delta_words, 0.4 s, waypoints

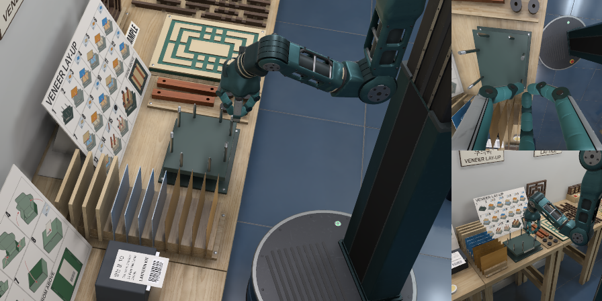R 120 1306 1265, 0 100 -1, 83 0 -56, 7, tips 0 -15 151, 9 5 150, -9 5 150. Base. Camera 1487, 5 75 66, 100 -7 0

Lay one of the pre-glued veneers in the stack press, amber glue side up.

R near 2 tipaway 0 open 9t500499501i505503502m495503502 B500500612
